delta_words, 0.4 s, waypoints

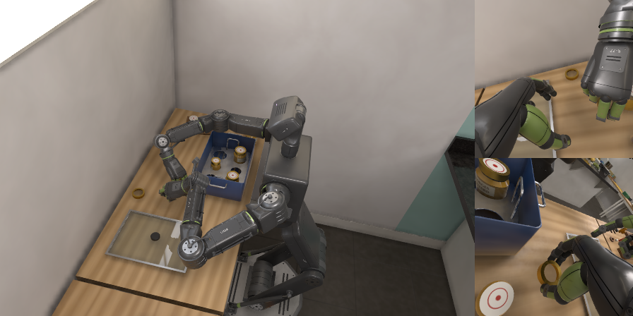R -162 1259 1168, 1 100 0, 70 -1 -71, 39, tips 15 17 124, 24 71 125, 6 71 125, -10 41 57, -21 41 52. L -164 1201 1048, 0 93 36, 100 0 0, 76, tips 15 -1 124, 24 -92 125, 7 -92 125, -10 -40 66, -22 -39 59. Base. Camera 1348, 6 68 73, 100 -9 0

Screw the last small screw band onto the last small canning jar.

R left 2 up 22 away 62 ccw 9 close 15t502531492i498484496m500485495r499501499l500501500 L left 3 down 42 away 83 tipaway 27 ccw 1t500500500i500501500m500500500r500500500l500500500 B500500500
